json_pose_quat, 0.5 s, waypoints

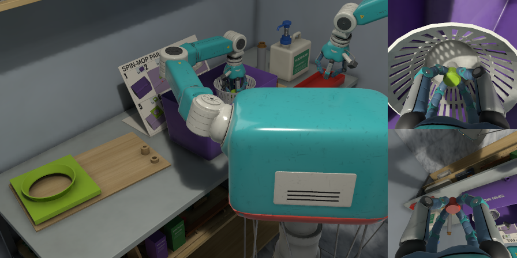R 381 -95 309, 26 12 -96, 30 93 20, 21, tips 0 -17 122, 18 0 123, 0 17 122, -16 0 122. L 552 219 137, 1 0 -100, -35 94 0, 25, tips 0 19 123, 20 0 123, 0 -20 123, -19 0 123. Base. Camera -936 163 961, 82 13 -55, 12 -99 -5
{"right": {"position": [0.381, -0.095, 0.309], "rotation": [0.120, 0.164, 0.976, 0.083], "gripper": 0.021, "thumb": [0.000, -0.017, 0.122], "index": [0.018, 0.000, 0.123], "middle": [0.000, 0.017, 0.122], "ring": [-0.016, 0.000, 0.122]}, "left": {"position": [0.552, 0.219, 0.137], "rotation": [0.003, -0.180, 0.984, -0.001], "gripper": 0.025, "thumb": [0.000, 0.019, 0.123], "index": [0.020, 0.000, 0.123], "middle": [0.000, -0.020, 0.123], "ring": [-0.019, 0.000, 0.123]}, "base": [0.000, 0.000, 0.000]}

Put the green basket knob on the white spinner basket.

{"right": {"gripper": 0.006, "thumb": [0.002, 0.011, 0.102], "index": [-0.022, -0.004, 0.088], "middle": [0.008, -0.017, 0.095], "ring": [0.014, -0.006, 0.101]}, "left": {"position": [0.552, 0.219, 0.130], "rotation": [0.002, -0.179, 0.984, -0.001], "gripper": 0.010, "thumb": [0.000, -0.004, 0.110], "index": [-0.007, -0.002, 0.107], "middle": [0.001, 0.011, 0.102], "ring": [0.009, -0.002, 0.106]}}
